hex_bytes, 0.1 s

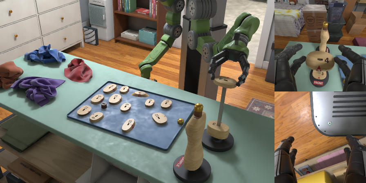R 44 1191 1833, 0 100 0, 50 0 -87, 126, tips 18 -74 147, 18 74 147, -18 74 147, -18 -74 147. L 311 544 984, -43 50 -75, -87 0 50, 90, tips 18 53 147, 18 -53 146, -18 -46 148, -18 46 147. Base. Camera 1627, -1 52 85, 100 1 0

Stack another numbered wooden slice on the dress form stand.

8008008008008008000008008008008008008008008008008008008007D37FB81680080080047B800800800800800800800800800800800800800800800
